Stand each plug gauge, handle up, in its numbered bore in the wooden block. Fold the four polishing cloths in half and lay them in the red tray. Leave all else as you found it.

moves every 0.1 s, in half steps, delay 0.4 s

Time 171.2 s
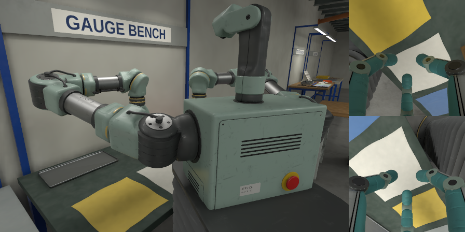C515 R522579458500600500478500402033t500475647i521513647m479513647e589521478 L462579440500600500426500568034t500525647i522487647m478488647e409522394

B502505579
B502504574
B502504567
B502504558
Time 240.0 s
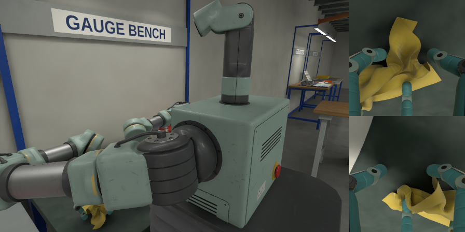C515 R463623431500600500433500425070t500457647i537521646m463522646e510561482 L433623399500600500433500426070t500543646i537478646m463479646e406558335

R507494503 L500494493
R507490503 L500490493
R505484504 L499484496
R503474505 L501476497
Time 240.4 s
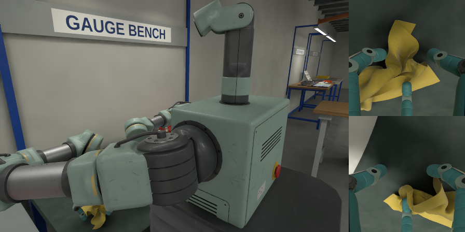C515 R464623431500600500433500425070t500457647i537521646m463522646e511561483 L433623398500600500433500426070t500543646i537478646m463479646e406557334

R502468506 L499470498
R501466504 L499466498
R499464506 L498464501
R499464506 L498462501
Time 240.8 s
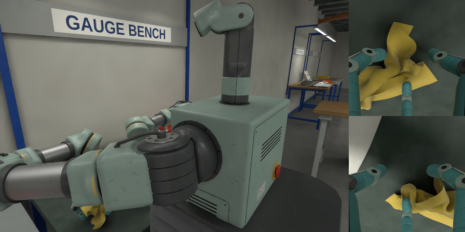C515 R465622432500600500433500425070t500457647i537521646m463522646e511560483 L432622397500600500433500426070t500543646i537478646m463479646e406557333

R499464506 L500462500
R499466506 L500464500
R499470506 L500468500
R501476504 L500478500
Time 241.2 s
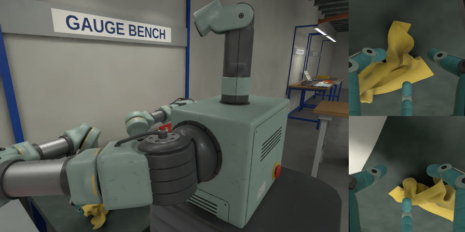C515 R464617432500600500433500425070t500457647i537521646m463522646e511557484 L432617397500600500433500426070t500543646i537478646m463479646e405554332

L500486500
R503492501
hold
hold
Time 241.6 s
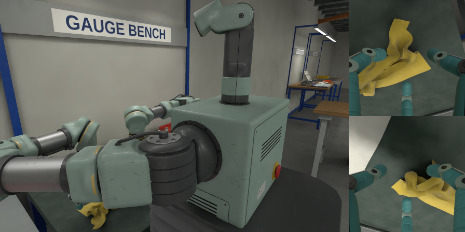C515 R464612434500600500433500425070t500457647i537521646m463522646e511553485 L431612397500600500433500426070t500543646i537478646m463479646e405550332

R502498499500498500500t500496500i504502501m496502501 L503498501500502500500t500504500i504498500m496498500
R502498499500494500500t500494500i505503501m495503501 L503498501500506500500t500506500i505497500m495497500
R500498500500486500500i505503500 L501498502500514500500
R498498501500478500500m498501500 L500498500500522500500
R497498502500470500500 L498498501500530500500
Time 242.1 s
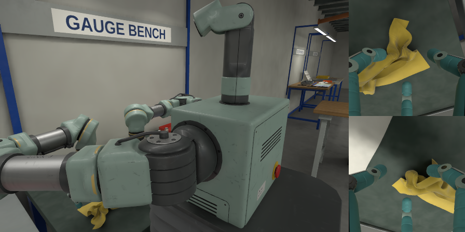C515 R464610434500600500433500425070t500457647i537521646m463522646e511552485 L431611397500600500433500426070t500543646i537478646m463479646e405550332

R497498502500462500500 L497498502500538500500
R497498502500456500500 L495498503500544500500
R495500503500452500500 L496498505500548500500
R495500503500450500500 L496498505501550502500
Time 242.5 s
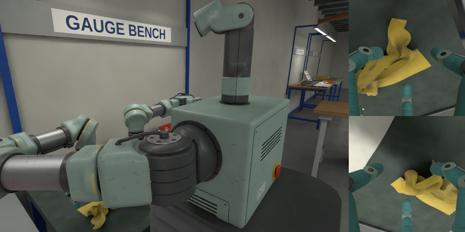C515 R463611434501600500439500420081t500451647i542524647m458524647e511551485 L431611398500600500427500431081t500549646i542475646m458476646e405549332

R494500502498450501500 L496498505501550502500
R495498503500450500500 L495498503501550502500
R494498502500452500500 L495498503500548500500
R495498503500452500500 L495498503500548500500e499484506
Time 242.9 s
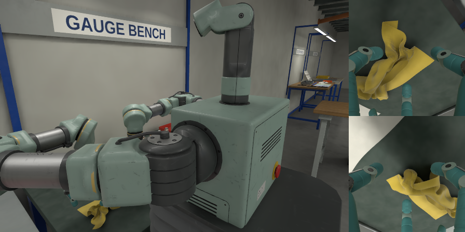C515 R462611434501600500460500408081t500451647i543524646m458524647e511549484 L430611398500600500413500451081t500549646i542475646m458476646e405548333

R495500503501452502500 L496498505500550500500
R495500503499450503500 L495498503500550500500
R495500503498450501500 L496500505500550500500
R495500503500450500500 L495498503500548500500
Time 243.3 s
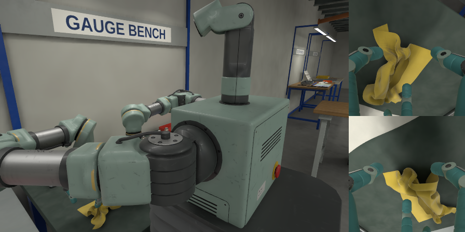C515 R461611435501600500484500401081t500451647i543524646m458524647e510547484 L429611399500600500404500473081t500549646i542475646m458476646e405546333

R495498503500450500500 L496498505501550502500
R494498502500450500500 L495498503501550502500
R494498502500450500500 L495498503500550500500
R494500502500450500500 L495498503500548500500
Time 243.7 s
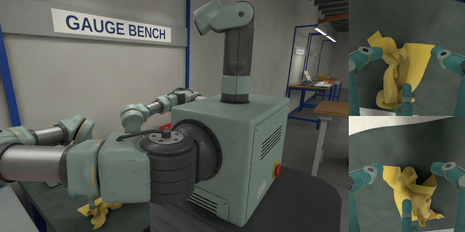C515 R460611435500600500515500401081t500451647i543524646m458524647e510545484 L427611399500600500400500504081t500549646i542475646m458476646e405543333

R495500503500452500500 L496498505500548500500
R495498503500452500500 L496498505501548502500
R495498503500454500500 L497500502500546500500
R495498503500460500500 L497498502500540500500
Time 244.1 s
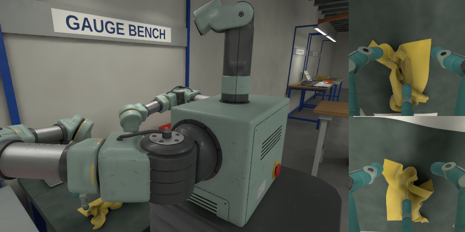C515 R458612436500600500541500409081t500451647i543524646m458524647e509542483 L426611400500600500405500531081t500549646i542475646m458476646e405542334

R497498502500468500500 L497498502500534500500
R498498501501476502500 L498498501501524502500
R500498500501484502500 L501498502501516502500
R503498501
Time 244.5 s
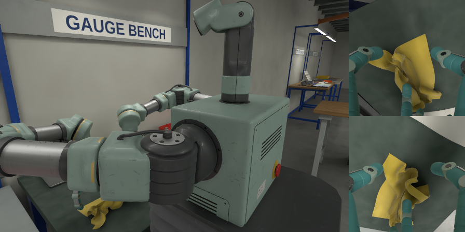C515 R457612436501600500562500421081t500451647i543524646m458524647e508540482 L425612401500600500415500553081t500549646i542475646m458476646e405540334

R503498501500496500500 L503496501500504500500
hold
hold
hold
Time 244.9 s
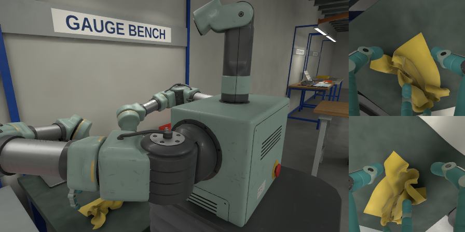C515 R456612436500600501574500432081t500451647i543524646m458524647e508539482 L424612401500600501425500566081t500549646i542475646m458476646e405539335

Li491506500m509505500
Li494504503m506503503
Li494504503m506503503
Li494503502m506504502
Li494504502m506504502
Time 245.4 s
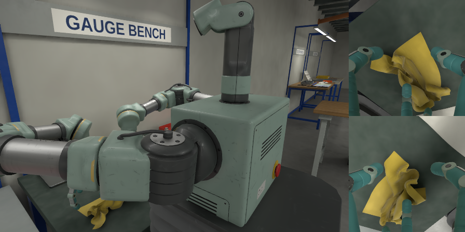C515 R456612437500600500574500433081t500451647i543524646m458524647e508539482 L424612401500600500426500567081t500549646i542475646m458476646e405539335

Li493504501m507504501
Li492505501m508504501
Li490505500m509505500
Li490506499m510506499
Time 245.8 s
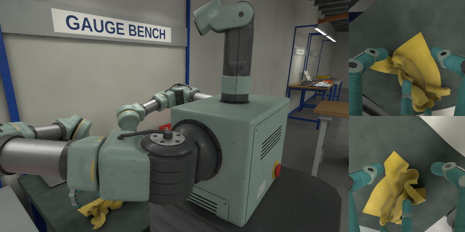C515 R456612437500600500574500433081t500451647i543524646m458524647e508539482 L424612401500600500426500567070t500549646i535480649m465480649e405539335

Li489506498m510506498
Li489506497m510506498
Li490506497m510506497
Li492505498m509505498
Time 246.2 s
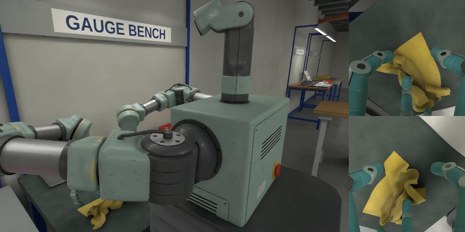C515 R456612437500600500574500433081t500451647i543524646m458524647e508539482 L424612401500600500426500567057t500549646i526485651m474485650e405539335

hold
Ri490494501m511494500 Lm503502499
Ri494497503m506497503
Ri494497503m506497503
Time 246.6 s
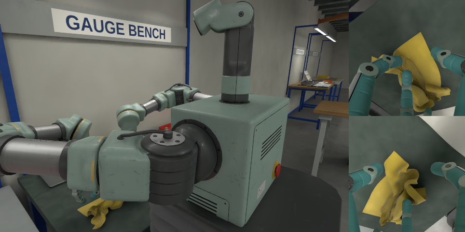C515 R456612437500600500574500433081t500451647i543524646m458524647e508539482 L424612401500600500426500567040t500549646i515491648m484491649e405539335

Ri494497502m506496502
Ri493496502m508495501
Ri492495501m509495501
Ri491495500m509495500
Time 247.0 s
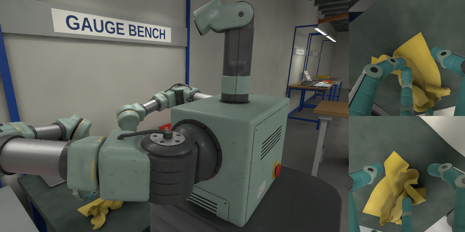C515 R456612437500600500574500433073t500451647i537521648m464521648e508539482 L424612401500600500426500567030t500549646i509495647m492495647e405539335

Ri490494499m510494499
Ri490494499m511494498
Ri490494499m510494498
Ri490494498m510494498
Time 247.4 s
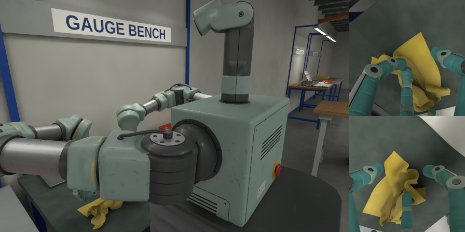C515 R456612437500600500574500433064t500451647i532519650m470517650e508539482 L424612401500600500426500567029t500549646i508495647m492495646e405539335

Ri489494497m509495498
hold
hold
R501504502m501499499 L503504501
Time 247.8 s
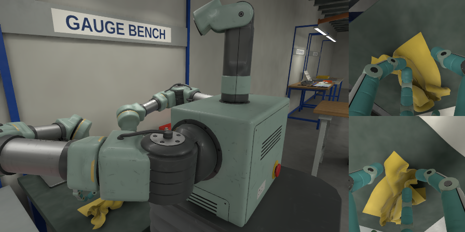C515 R456612437500600500574500433045t500451647i519511650m483510649e508539482 L424612401500600500426500567029t500549646i508495647m492495646e405539335

R498512501497500499500 L501514502
R495526503 L499528503497500499500
R491538504496500498500 L499538503496500498500
R490542507 L501540504
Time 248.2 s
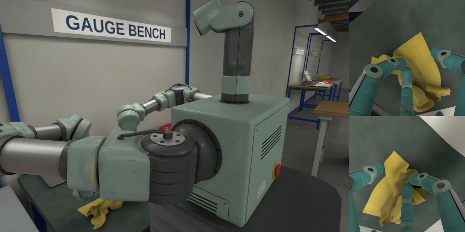C515 R456612437500600500574500433030t500451647i509506647m491505647e508539482 L424612401500600500426500567029t500549646i508495647m492495646e405539335

R492538505499500498500 L502538503
R495530503 L501530502499500498500
R498520501 L503522501
R502516499 L502516499
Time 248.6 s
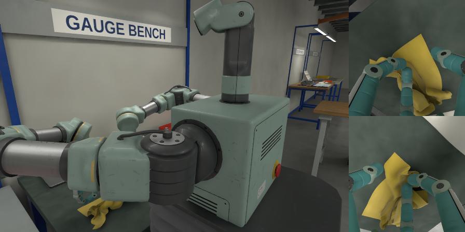C515 R455615437501600499574499433030t500451647i509505647m491505646e507542482 L424615401501600500426501567029t500549646i508495647m492495646e405541336

R502514499 L503514501
R503516501 L503514501
R503516501 L503514501
R503514501 L503514501
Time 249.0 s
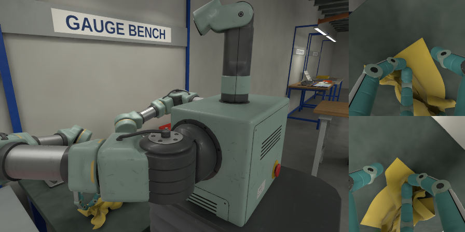C515 R453621438502600499574498433030t500451647i509505647m491505646e506546481 L424621402502600498426503567029t500549646i508495647m492495646e405545337

R503512501 L502512499
L502508499
R503506501
R503502501
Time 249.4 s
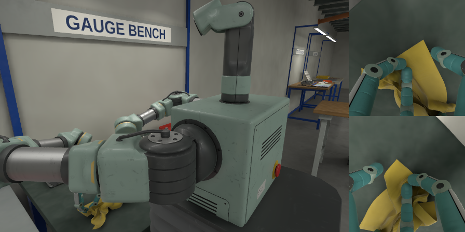C515 R453624438502600499574498433030t500451647i508505647m491505646e506548481 L424624402502600498426503567029t500549646i508495647m492495646e405547337

hold
hold
Lt500485501
Li501500500
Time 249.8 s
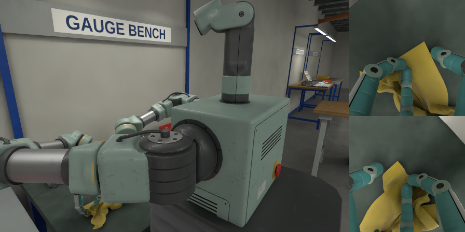C515 R453625438502600499574498433029t500451647i508505646m492504646e506549481 L424625402502600498426503567029t500549646i508495646m492495646e405548337

Lt500485500
Lt500484499
Lt500483498
Lt500483497
Lt500483496
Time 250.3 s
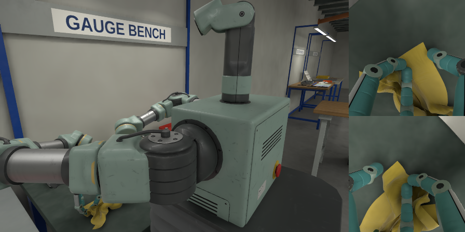C515 R454625438502600499574498433029t500451647i508505646m492504646e506549481 L423625402502600499426502567025t500544647i508495647m492495646e405547337

Lt500495499
L504500499t500505502
Lt500510503
Lt500508502
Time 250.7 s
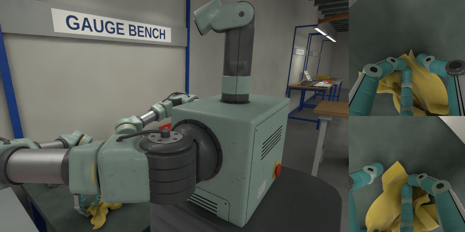C515 R453625438502600499574498433029t500451647i508505646m492504646e506549481 L423626402502600499426502567011t500523646i508496646m492495646e405548337

Lt500507501
Lt500510501
Lt500511500
Lt500493503
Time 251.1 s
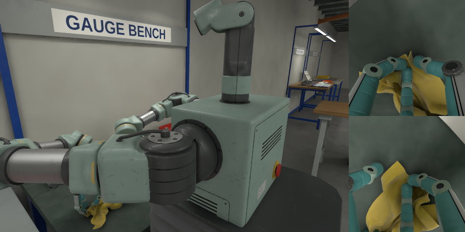C515 R453625438502600499574498433029t500451647i508505646m492504646e506549481 L424626402502600499426503567010t500521646i508496646m492496646e405548337

Lt500490503
Lt500491502
hold
hold
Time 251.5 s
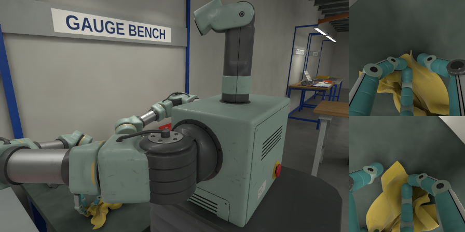C515 R453625438502600499574498433029t500451647i508505646m492504646e506549481 L424626402502600499426503567015t500529646i508496646m492496646e405548337

Lt500495499
hold
hold
hold
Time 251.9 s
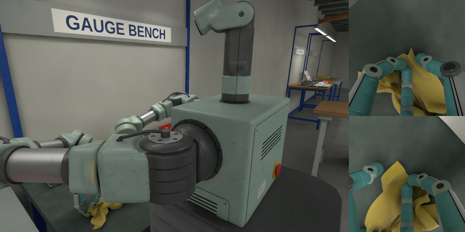C515 R453625438502600499574498433029t500451647i508505646m492505646e506549481 L423625403501600500426501567013t500524650i508496646m492495646e405547337

hold
Rt500516500
Rt500508504
Rt500508504
R506504498499500498500t500509503
R506506498t500510502
Rt500511502
Rt500514500
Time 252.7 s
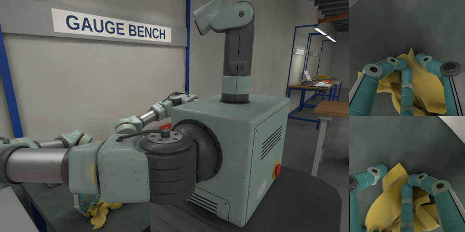C515 R453625438501600499574498433024t500459648i508505647m492505646e506548481 L423625403501600500426501567013t500524650i508496646m492495646e405547337

hold
hold
hold
hold
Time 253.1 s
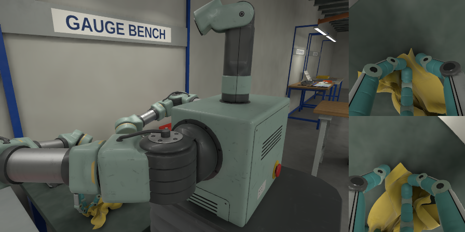C515 R453624438500600500574500433022t500462652i508505647m492505646e506548481 L423625403501600500426501567013t500524650i508496646m492495646e405547337

Lt500510498
Lt500507497
Lt500507497
Lt500512499
Lt500517501
Lt500518503
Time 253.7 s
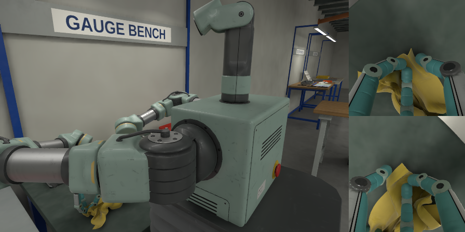C515 R452624439500600500574501433021t500464653i508505647m492505646e506548481 L423625402501600499426501567013t500525649i508496646m492495646e405547337

Lt500509504
Lt500501504
hold
hold
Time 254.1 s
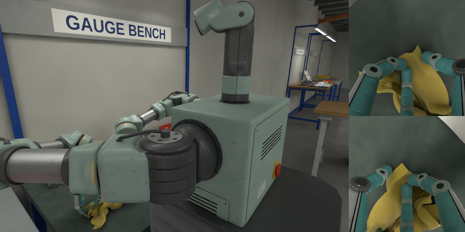C515 R452624439500600500574501433021t500464653i508505647m492505646e506548481 L424626402502600499426502567021t500537646i508496646m492496646e405548337

hold
hold
Rt500494500
Rt500487498
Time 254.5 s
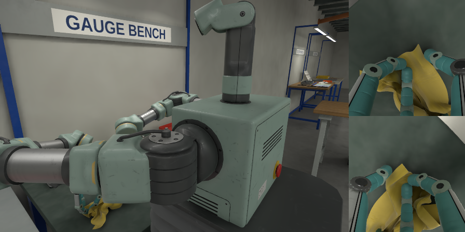C515 R453624438500600500574500433020t500465653i508505647m492505646e506548481 L424625402501600499426501567022t500538650i508496646m492496646e405547337

Rt500490498
Rt500489497
Rt500485498
Rt500478499
Rt500474498
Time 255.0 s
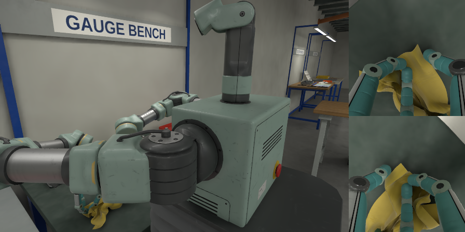C515 R453624438500600500574500433022t500463653i508505647m492505646e506548481 L424625402501600499426501567022t500538650i508496646m492496646e405547337

Rt500475497
Rt500481497
Rt500493500
hold
